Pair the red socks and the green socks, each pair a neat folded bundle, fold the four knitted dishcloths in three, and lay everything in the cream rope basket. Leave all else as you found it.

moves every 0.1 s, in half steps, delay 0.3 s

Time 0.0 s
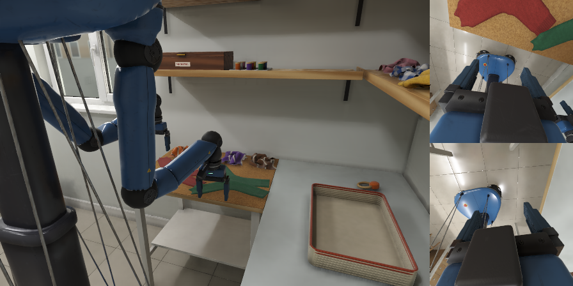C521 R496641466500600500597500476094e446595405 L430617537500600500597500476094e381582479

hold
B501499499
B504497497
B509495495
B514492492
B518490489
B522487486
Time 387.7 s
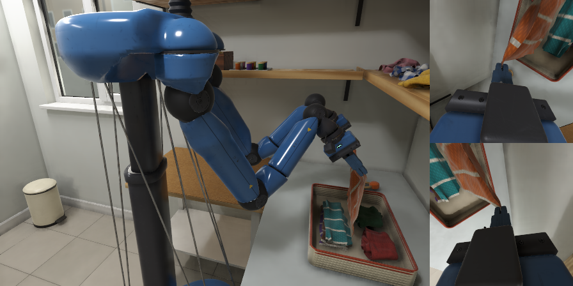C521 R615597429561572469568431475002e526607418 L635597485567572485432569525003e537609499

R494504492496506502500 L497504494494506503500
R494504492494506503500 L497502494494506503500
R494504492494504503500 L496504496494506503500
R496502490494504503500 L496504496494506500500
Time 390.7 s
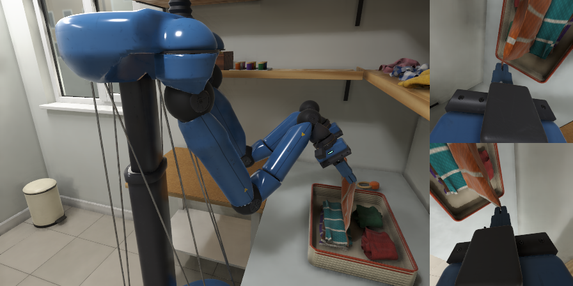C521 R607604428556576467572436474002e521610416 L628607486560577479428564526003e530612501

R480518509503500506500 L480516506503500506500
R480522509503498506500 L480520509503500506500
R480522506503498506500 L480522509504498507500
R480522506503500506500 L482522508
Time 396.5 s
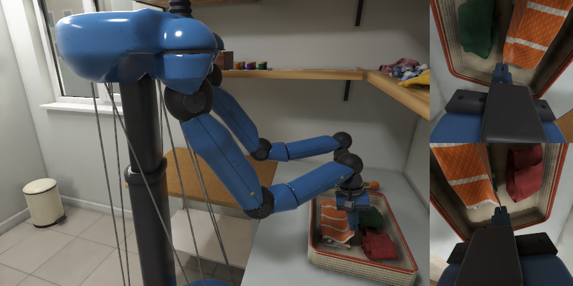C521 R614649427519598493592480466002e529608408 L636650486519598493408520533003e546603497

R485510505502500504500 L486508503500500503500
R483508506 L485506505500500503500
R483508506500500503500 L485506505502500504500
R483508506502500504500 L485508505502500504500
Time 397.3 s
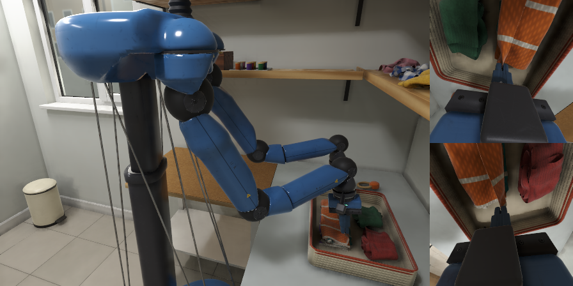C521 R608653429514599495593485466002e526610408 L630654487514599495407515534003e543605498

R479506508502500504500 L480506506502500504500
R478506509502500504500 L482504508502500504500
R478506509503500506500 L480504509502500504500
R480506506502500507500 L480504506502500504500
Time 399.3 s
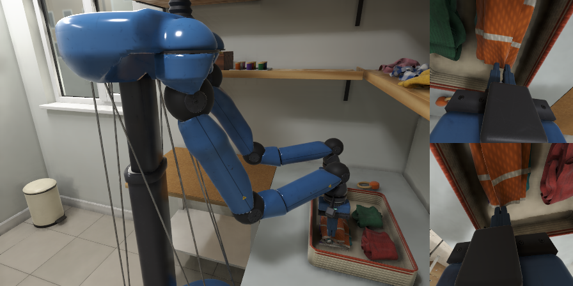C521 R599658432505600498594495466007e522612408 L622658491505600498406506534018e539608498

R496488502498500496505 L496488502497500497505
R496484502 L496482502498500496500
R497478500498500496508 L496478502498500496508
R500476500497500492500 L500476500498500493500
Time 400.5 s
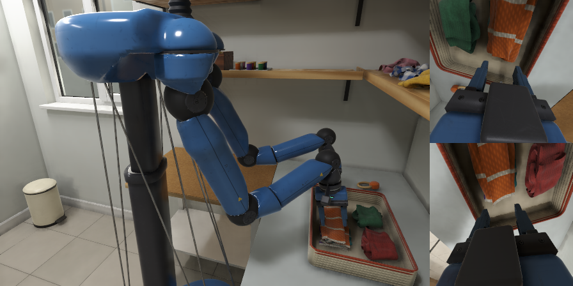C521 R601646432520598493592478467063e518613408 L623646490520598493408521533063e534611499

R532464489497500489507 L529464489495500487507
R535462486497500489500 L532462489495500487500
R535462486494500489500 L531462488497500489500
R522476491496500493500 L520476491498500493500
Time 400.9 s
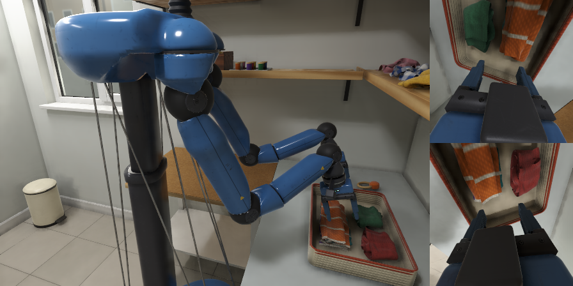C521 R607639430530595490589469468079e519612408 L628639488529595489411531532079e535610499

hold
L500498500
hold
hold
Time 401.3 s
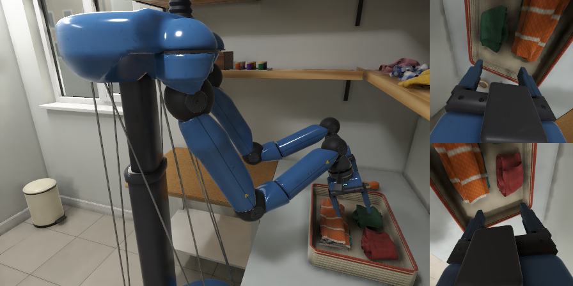C521 R613633427535593487587463468080e523611409 L634633486535593488413537532080e539608499

hold
R487490502498500496503 L489490509498500496503
R473480502498500493505 L479480516497500494505
R465476502498500493500 L472478521496500493500
R465476502497500492507 L472476521497500492507
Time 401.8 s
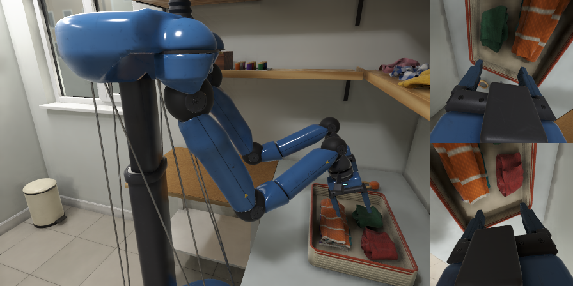C521 R612633427535593487587462468080e523611409 L634633486535593487413537532080e539608499

R468478502497500492500 L474478519498500493500
R469478501496500493500 L476478519498500493503
R469478501497500494500 L475480520497500492500
R470478502498500493505 L474478519497500492500
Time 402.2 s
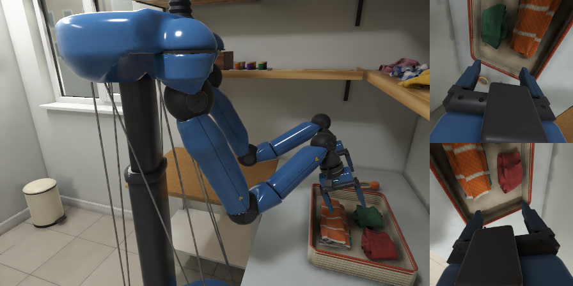C521 R606628428541590486585457469087e517613409 L628628490541590485415543531087e533611501

R469478501497500492500 L474478519496500493500
R468478502497500492500 L475478520497500494504
R468478502496500493500 L476476519498500493500
R470478502497500494500 L478478518498500493500
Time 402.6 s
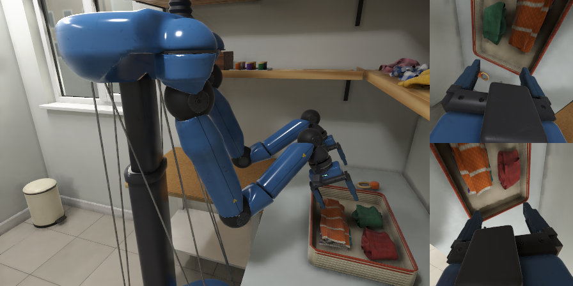C521 R599623428546587484582451470092e512615408 L623623495546587483418549530090e527614503

R483488500498500496500 L485488510498500496500
hold
hold
hold
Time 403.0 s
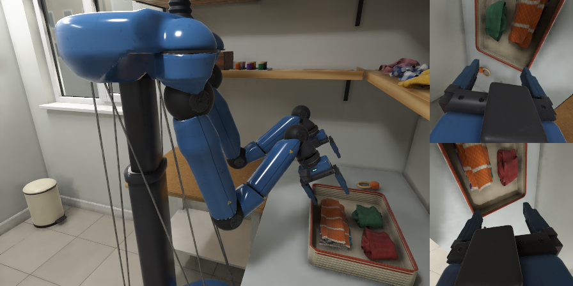C521 R592618429551584482579446472092e507617407 L617618499551584482421554529094e523615505

hold
R504528504503500508493 L501528490502500507491
R512556508506500517484 L502556480505500515482
R516564507508500518500 L505564477508500518500
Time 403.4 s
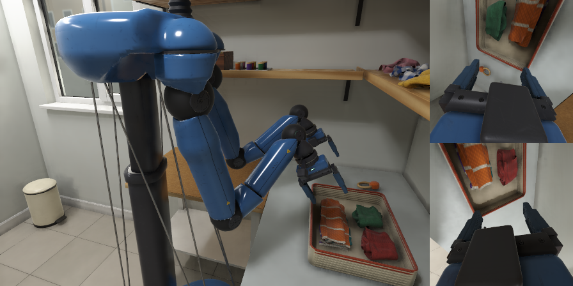C521 R591618429552584481579445472092e506617407 L617618499551584481421555529094e522615505

R516562507508500518483 L507560479506500517473
R513558507506500520500 L505556480506500517500
R510554507508500518491 L502552480506500517489
R509550508508500518500 L501548482506500517500
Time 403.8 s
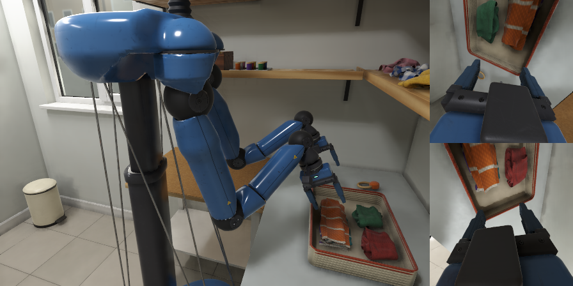C521 R594628430543589484584454470076e508617407 L617628496543589484416546530083e523615503

R507548507508500518491 L501546484508500518491
R509546505508500518500 L501544487508500518500
R510544504508500518491 L503542489506500517491
R507540504508500518500 L503538489506500517500
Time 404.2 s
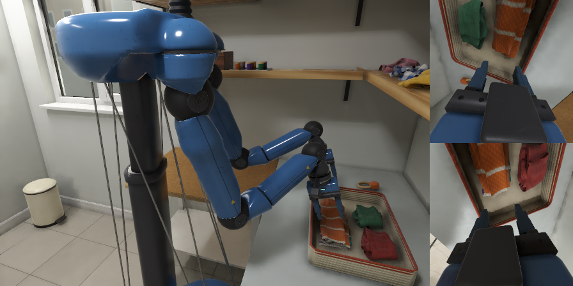C521 R596639431531594489589467468057e512615407 L618639492533594488412535532057e526614501

R506536506508500518491 L501532490506500517491
R503532503506500520500 L498530493506500517500
R503528503506500517500 L498528496506500517500
R501526501505500513500 L500524497505500513500
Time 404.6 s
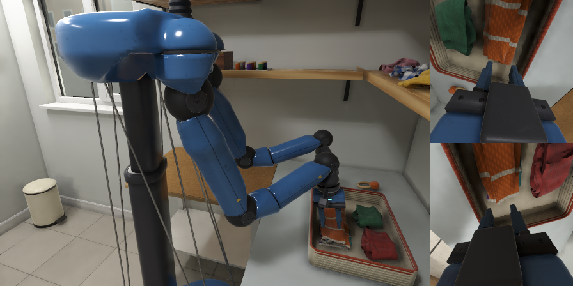C521 R598651433515599495593484466039e517613407 L619650489518598494408519533039e531612499

R501526501503500508500 L500522497
R501524501503500508500 L499520499502500504500
R501518501503500506500 L496516499502500504500
R501516501503500506500 L499514499502500504500
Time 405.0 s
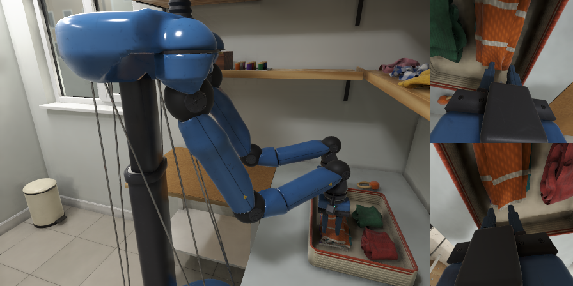C521 R599657433504600499594496466030e523611408 L619655488507600498406507534030e537609497

R500514500502500507500 L500512500
R500508500502500504500 L500506500
hold
hold
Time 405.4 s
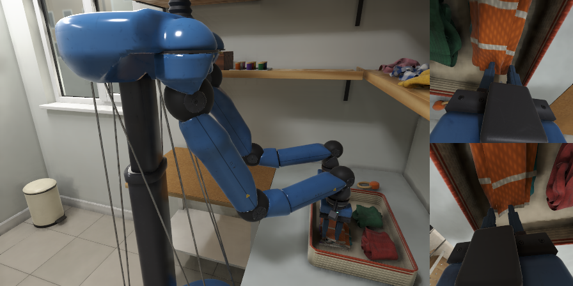C521 R599662434497600501594503466030e525610408 L618660487502600499406503534030e538608497

hold
R500502500500500500497 L501500499500500500497
R501504499500500500494 L501502499500500500494
R501504499 L501500499
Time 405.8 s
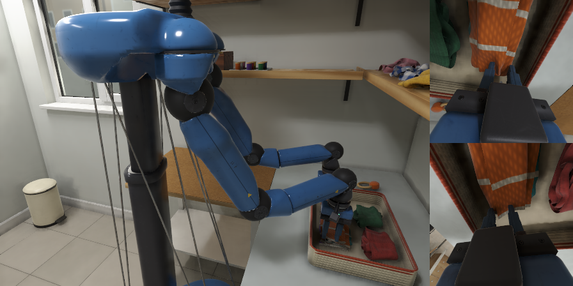C521 R599663434495600502594505466030e526609408 L619661487502600499406502534030e538608497

L503500500
hold
L500498500
hold
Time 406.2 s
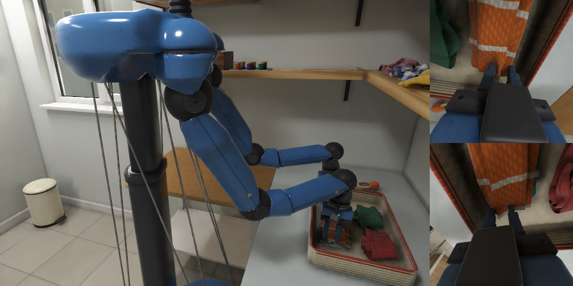C521 R600664434495600502594505466024e526609408 L619661487502600499406502534028e538608497

hold
hold
hold
hold
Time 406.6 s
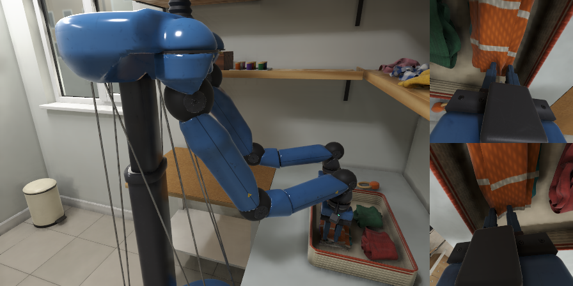C521 R600664434495600502594505466024e526609408 L619661487502600499406502534024e539608497

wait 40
R499498501500500500495 L500500500500500500496
hold
R497500500500500500490 L500498500500500500492
R497500500 L501498499
R496498502500500500497 L501500499500500500489
R496498502
R496500502500500500497 L500500500500500500496
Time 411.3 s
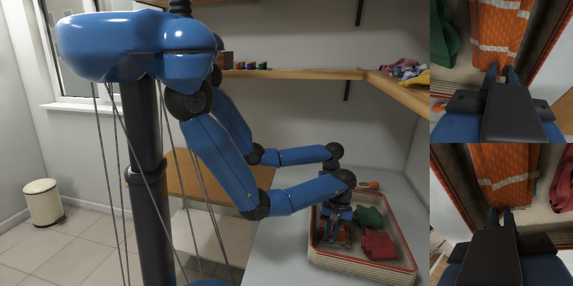C521 R599664434495600502594505466014e526609408 L619661487502600499406502534023e539608497

R496500502
R496500502500500500495 L500498500500500500495
R496498502
R496498502
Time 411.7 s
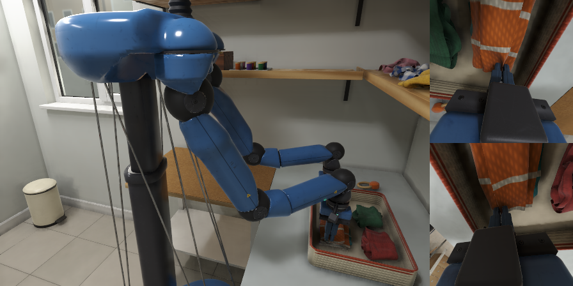C521 R598664434495600502594505466007e525610408 L619661487502600499406502534007e539608497

R496500502 L500500500
R497500500
R500496500500500497500 L500498500
R501494499498500496500 L501494499500500497500
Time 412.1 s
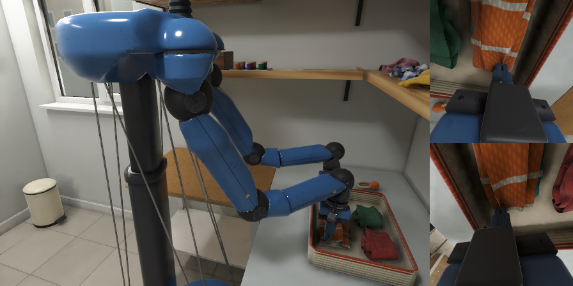C521 R598664434495600502594505466002e525610408 L619661487502600499406502534002e539608497

R504490498497500494500 L501490499
R506486497497500494500 L501488499500500497500
R506484497498500493500 L503486500497500497500
R507482498498500493500 L503486500497500497500
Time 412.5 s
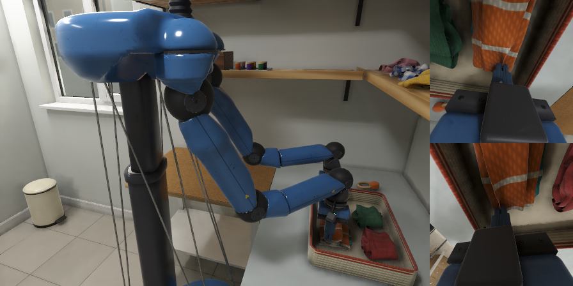C521 R598663434497600501594503466002e524610408 L620661487503600499406503534002e539608497

R506488500 L503490500
hold
hold
R510492496498500496500 L508494497500500497500
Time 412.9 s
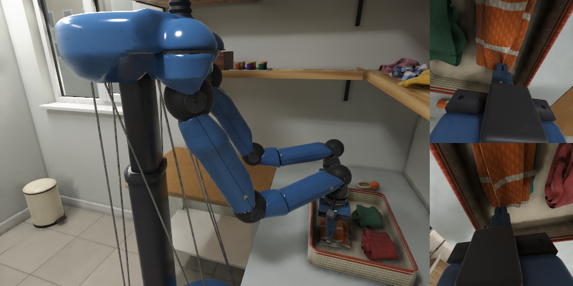C521 R599660434502600500594498466002e523611408 L620658487505600498406505534002e538608497

R520484494497500492500 L515486495500500494500
R525482494497500492500 L518484495498500493500
R525482494497500492500 L521486495497500494500
R524484492497500492500 L521488495497500494500
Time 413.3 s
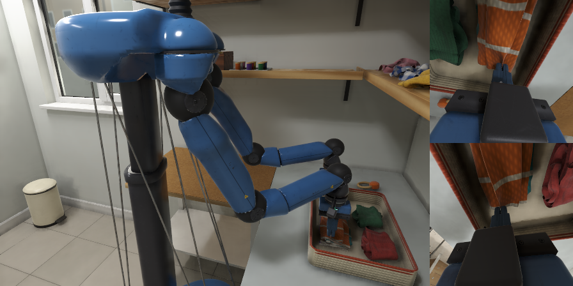C521 R600659433503600499594497466002e523611408 L621657486506600498406506534002e539608497

R524484492497500492500 L521486495497500494500
R527484492497500492500 L522484494498500493500
R530484492498500493500 L524484495498500493500
R530484492497500494500 L524486495497500494500
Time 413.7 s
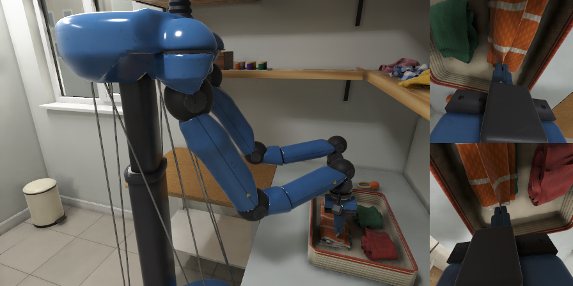C521 R606655432510599497593490466002e525610408 L626654485510599496407511534002e541606497

R530484492497500494500 L525486494497500494500
R530486492498500493500 L524488492498500493500
R527490492497500494500 L520490494498500493500
R522490494498500496500 L517490494
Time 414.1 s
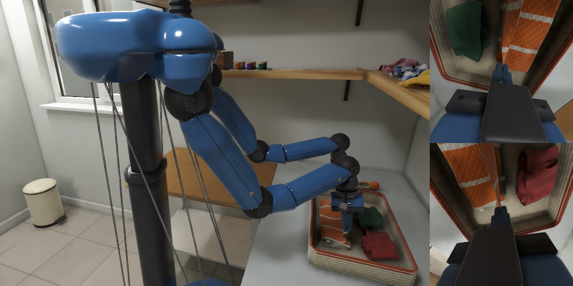C521 R612652430514599495593485466002e529608409 L631651484514599495407515534002e544604496

R520490494500500497500 L515490495
R517494494 L515492495499500499500
R515494495499500499500 L513496495
R514496497 L511496497500500497500
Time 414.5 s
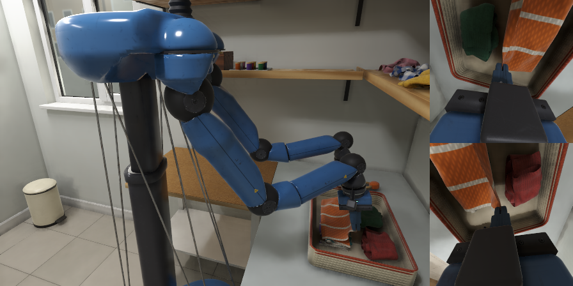C521 R618649429518598493592481466002e532606409 L636649483518598493408519533002e546603496

R511496497500500497500 L510496498
R506498497 L504498498
hold
hold
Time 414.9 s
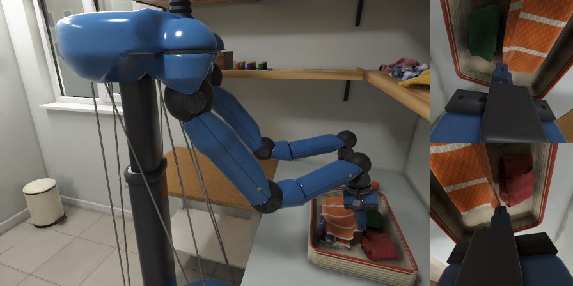C521 R622648428519598493592480467002e535604409 L639647482519598493408521533002e549601495

hold
hold
hold
hold
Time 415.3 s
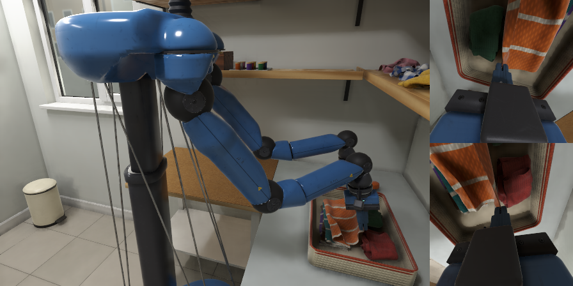C521 R622648427520598493592479467002e535604409 L639647482520598493408521533002e549601495

R493502502 L496502502
R486506503 L492506503
R485508505 L490508504
R485508505 L490508504
R485510505 L490508504
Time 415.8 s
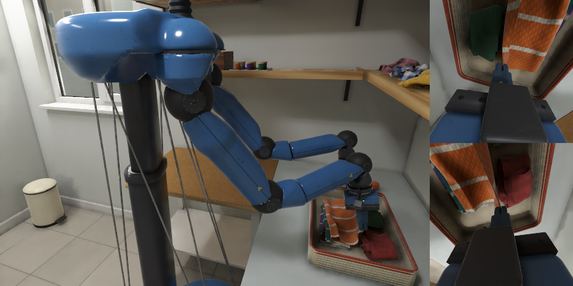C521 R622648427520598493592479467002e535604409 L639648482520598493408521533002e549601495

R485512505500500503500 L490510502500500503500
R486512506 L490510502
R486512506501500501500 L490508504501500501500
R486510506501500501500 L489508506501500501500
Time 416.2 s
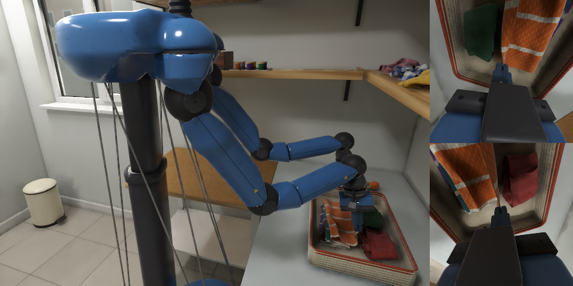C521 R619650428520598493592479467002e532606409 L637650483520598493408521533002e547603496

R485508505500500503500 L487508505500500503500
R485508505500500503500 L486506503500500503500
R483508506502500504500 L487506505500500503500
R483506506 L486508506503500503500
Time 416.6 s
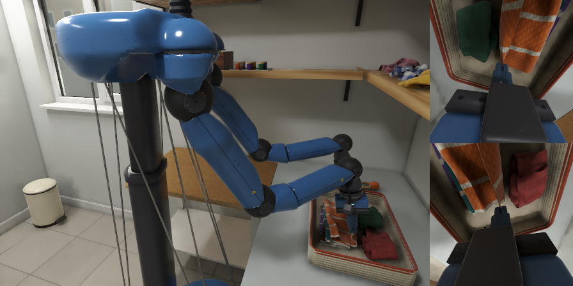C521 R616653430518598494592481466002e530607409 L635652483518598494408519534002e545604496

R483506506501500501500 L485508505503500503500
R482508505502500504500 L485506505500500503500
R480508506502500504500 L485506505502500504500
R480508509502500504500 L485506505502500504500
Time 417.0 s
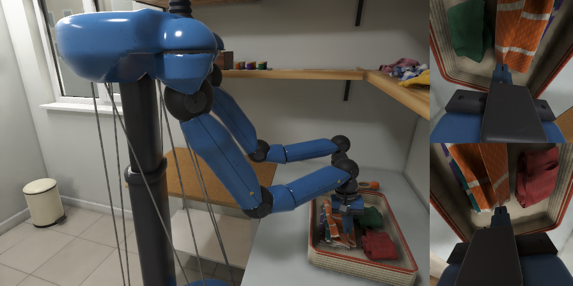C521 R612655431516599494593483466002e528608409 L632654485515599494407516534002e544605497

R482508508502500504500 L485506505502500504500
R480508506502500504500 L485508507502500504500
R480508506502500504500 L483508506502500504500
R479506508502500504500 L483506506502500504500
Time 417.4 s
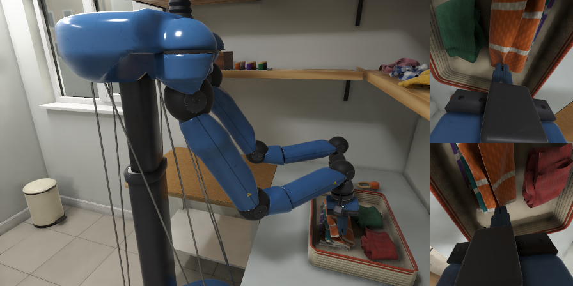C521 R608657432513599495593486466002e526610409 L628655485513599495407514534002e542606497

R476506508502500504500 L483504506502500504500
R479506508502500504500 L483504506502500504500
R485506505502500504500 L487506505502500504500
R493508502502500504500 L494506503502500504500
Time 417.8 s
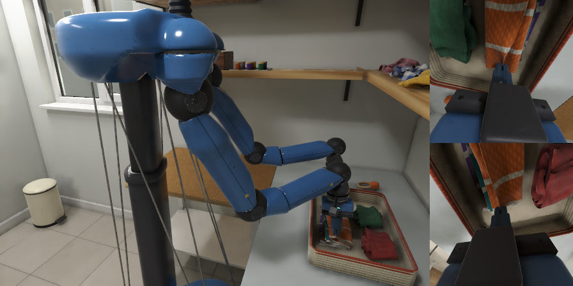C521 R604658434510599496593489466002e523611409 L625657487510599496407511534002e540607497

R499508501502500504500 L500506500502500504500
L501504499
hold
hold
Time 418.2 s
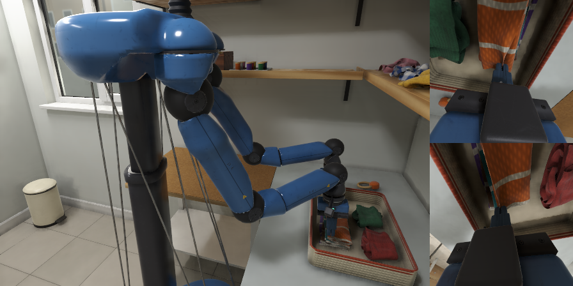C521 R600660435506600498594493466002e522611409 L622658488506600498406507534002e539607497

hold
R499500499500500500510 L496500502500500500510
R499502499500500500511 L493502502
R499502501 L492502503
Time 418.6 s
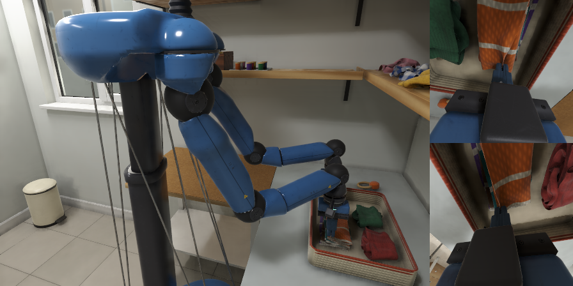C521 R600661435505600498594494466002e523611409 L623659488505600498406506534002e540607497

R499500501500500500520 L492500503500500500514
L493498502
R497496500500500500512 L494498503500500500506
R497492500 L496494502
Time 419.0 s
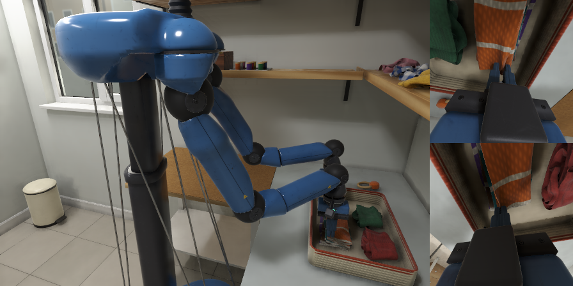C521 R600661435505600498594494466002e522611409 L621659488505600498406506534012e539608497

R497488500500500497506 L496488502500500497506
R497482500498500496500 L494482503498500496500
R496476499497500494507 L494476503497500494507
R496474499496500490500 L496474504497500492500
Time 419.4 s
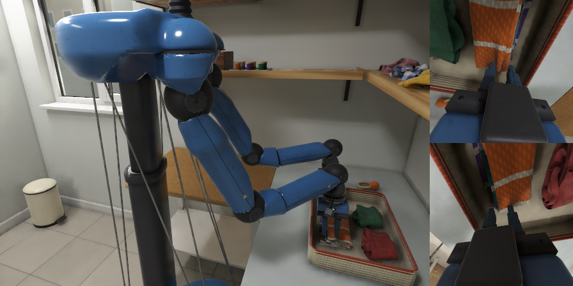C521 R600660435505600498594494466028e522611409 L620658489505600498406506534028e538608498

R496472499495500487508 L496474504495500487508
R496470499494500486500 L496472504494500486500
R494470497495500485507 L497468506495500485507
R493466496495500485500 L496468507495500485500
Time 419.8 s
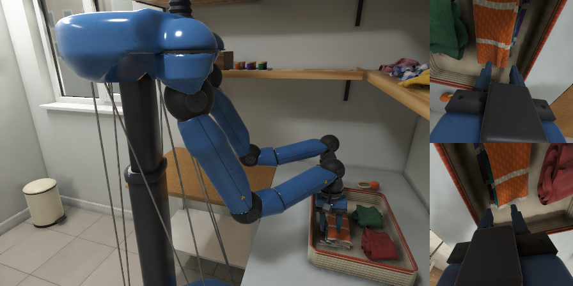C521 R599655435511599496593489466041e520612408 L619654489510599496407511534041e535610498

R491464495494500486508 L496466510494500486508
R494462494494500486500 L496464510494500486500
R493462493494500486507 L497462511495500485508
R490458493494500486500 L497460511495500485500
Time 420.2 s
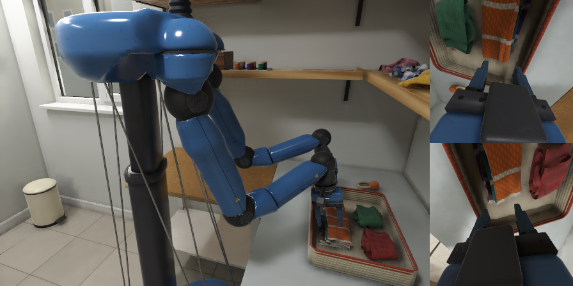C521 R598649434522597492591477467056e515614408 L618647491522597492409523533056e529613500

R490454493495500485508 L497456511494500486507
R490452490495500485500 L496456513494500486500
R490452490494500486507 L498454514494500486507
R490450490494500486500 L499450516494500486500
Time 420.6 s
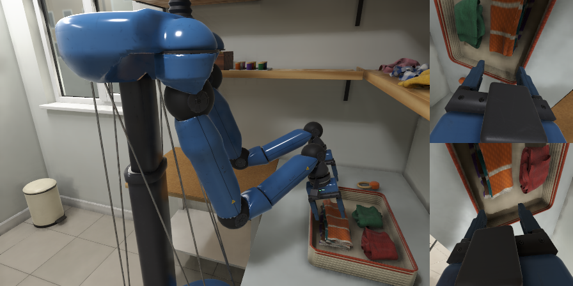C521 R596640433532594488588465468071e511616407 L618638493533594488412535532072e525615502

R488446489494500486508 L499448516495500485508
R486442489494500486500 L499446516495500485500
R487446490494500486500 L498450517495500487500
R493466493 L499468510497500492500
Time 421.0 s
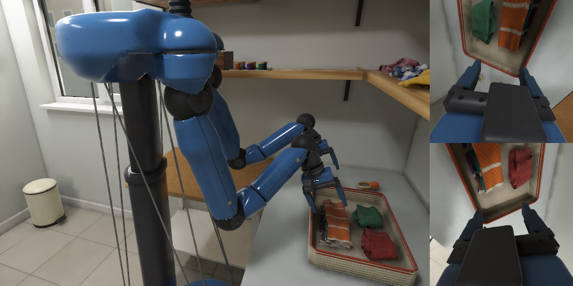C521 R594629431543589485584454470086e508617407 L617628496543589484416546530086e523615503

hold
R501500499500502500500
hold
hold
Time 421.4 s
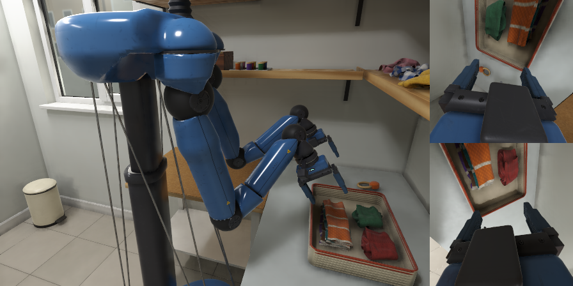C521 R591618429551584482579446472094e506617407 L617618499551584482421554529094e522615505

hold
hold
hold
hold
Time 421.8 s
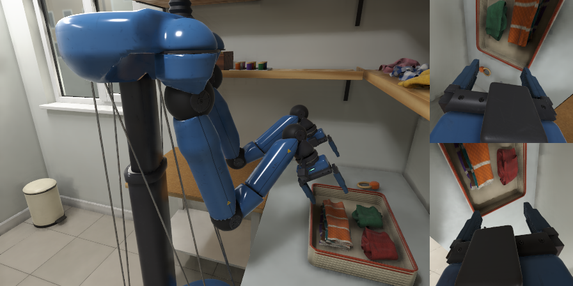C521 R591618429551584481579446471094e506617407 L617618499551584481421555529094e522615505

hold
hold
hold
hold
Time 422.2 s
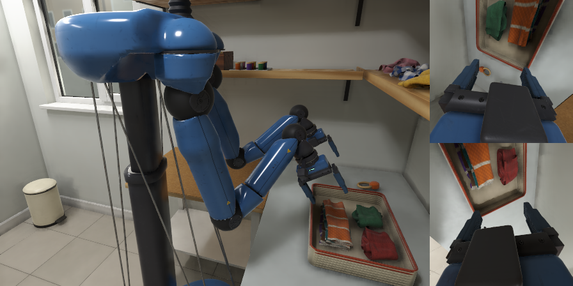C521 R591618429551584481579446471094e506617407 L617618499551584481421555529094e522615505

hold
hold
hold
hold
